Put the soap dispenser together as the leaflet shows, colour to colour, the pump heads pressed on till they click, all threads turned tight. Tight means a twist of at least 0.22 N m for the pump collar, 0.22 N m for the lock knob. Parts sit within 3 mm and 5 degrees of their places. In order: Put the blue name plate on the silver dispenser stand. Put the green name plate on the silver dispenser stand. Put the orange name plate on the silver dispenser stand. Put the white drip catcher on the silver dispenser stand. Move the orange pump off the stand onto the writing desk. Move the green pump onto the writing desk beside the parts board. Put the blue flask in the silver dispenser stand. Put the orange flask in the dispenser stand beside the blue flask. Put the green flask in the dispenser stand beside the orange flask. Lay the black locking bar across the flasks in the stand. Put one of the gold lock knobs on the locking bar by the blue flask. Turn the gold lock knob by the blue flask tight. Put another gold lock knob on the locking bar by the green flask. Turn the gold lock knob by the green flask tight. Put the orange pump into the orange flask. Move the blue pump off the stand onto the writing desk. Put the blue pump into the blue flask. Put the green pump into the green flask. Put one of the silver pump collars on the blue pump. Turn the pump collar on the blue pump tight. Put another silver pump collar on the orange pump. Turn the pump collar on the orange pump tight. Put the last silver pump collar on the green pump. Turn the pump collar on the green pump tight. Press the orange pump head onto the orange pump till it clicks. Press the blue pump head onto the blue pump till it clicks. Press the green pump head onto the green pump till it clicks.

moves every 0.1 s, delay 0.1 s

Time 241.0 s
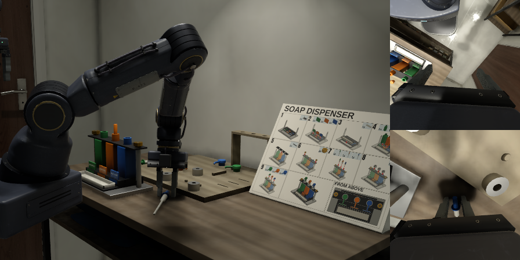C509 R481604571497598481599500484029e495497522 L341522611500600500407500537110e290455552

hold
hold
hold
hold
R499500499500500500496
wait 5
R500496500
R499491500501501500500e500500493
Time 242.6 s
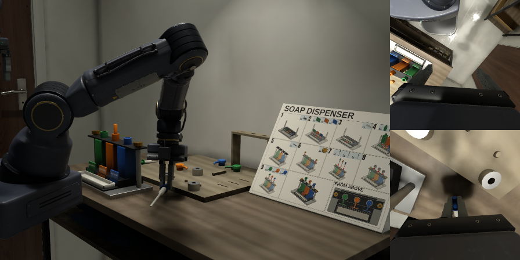C509 R480596571495598482597500477011e495497516 L341522611500600500407500537110e290455552

R494439504501523502500e491483479
R493437505500525502500e484472485
R492436505500526503500e479467489
R492435505499526503500e477467490
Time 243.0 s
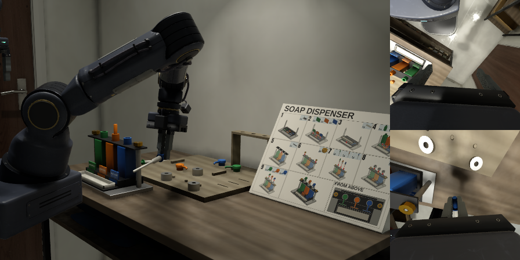C509 R478573573488598486586503449011e491490507 L341522611500600500407500537110e290455552

R492434505499526504500e476468492
R492433505498527504500e475469495
R493435505498526504500e475473497
R493434505497526505500e476476499
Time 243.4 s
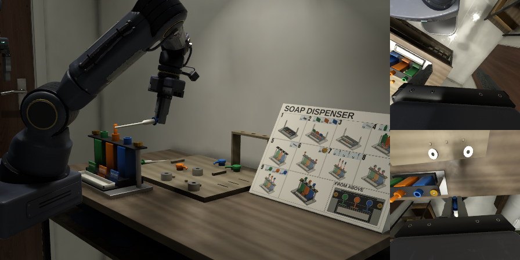C509 R476547575479597491561506421011e481477503 L341522611500600500407500537110e290455552

R492438505496527505500e479480502
R492443505495528506500e483483504
R491454506494531507500e487488505
R491467507493534508500e490491504
